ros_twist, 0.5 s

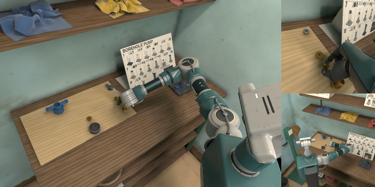R 494 -446 41, 34 -4 -94, -11 -99 0, 5, tips 16 31 124, 16 59 125, 7 44 66, -9 40 58, -21 40 53. Base. Camera 340 260 886, 4 -69 -72, -98 -18 12

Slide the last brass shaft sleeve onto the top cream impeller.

twist: {linear: {x: -0.153, y: -0.115, z: 0.125}, angular: {x: 0.00, y: -0.01, z: -0.30}}
gripper: {position: 0.000}
thumb: {thumb_x: -0.001, thumb_y: -0.006, thumb_z: 0.003}
index: {index_x: 0.000, index_y: 0.003, index_z: 0.001}
middle: {middle_x: 0.000, middle_y: 0.000, middle_z: 0.000}
ring: {ring_x: -0.001, ring_y: 0.002, ring_z: 0.000}
little: {little_x: -0.001, little_y: 0.002, little_z: 0.000}
cmd_vel: {linear: {x: 0.000, y: 0.000}, angular: {z: 0.000}}
